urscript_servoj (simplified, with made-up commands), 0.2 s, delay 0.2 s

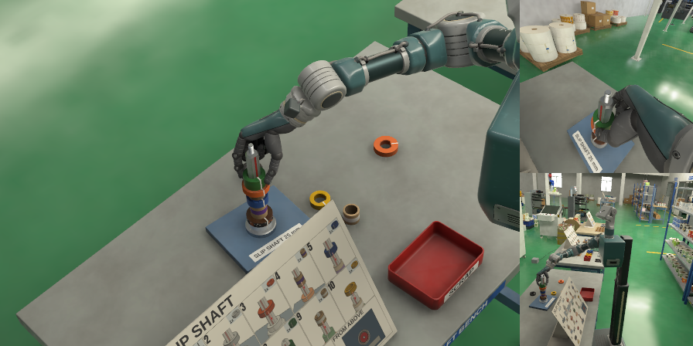R joints 51 36 -64 104 44 -55 67, 559 32 172, -6 49 -87, 99 12 -1, 23, tips 15 20 124, 15 73 125, 6 44 65, -10 41 58, -21 40 52. Torso joints 754. Base. Camera -86 976 1396, 38 -57 -73, -87 -48 -8
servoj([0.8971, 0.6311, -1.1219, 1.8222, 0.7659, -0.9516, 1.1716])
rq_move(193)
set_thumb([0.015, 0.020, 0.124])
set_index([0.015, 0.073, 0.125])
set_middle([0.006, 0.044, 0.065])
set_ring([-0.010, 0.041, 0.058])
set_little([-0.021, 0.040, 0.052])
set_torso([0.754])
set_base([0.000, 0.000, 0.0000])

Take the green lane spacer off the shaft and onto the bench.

servoj([0.9132, 0.6331, -1.1134, 1.8348, 0.7814, -0.9733, 1.1733])
rq_move(232)
set_thumb([0.016, 0.038, 0.120])
set_index([0.017, 0.057, 0.122])
set_middle([0.007, 0.045, 0.063])
set_ring([-0.011, 0.042, 0.056])
set_little([-0.021, 0.041, 0.051])
set_base([0.000, 0.000, -0.0002])
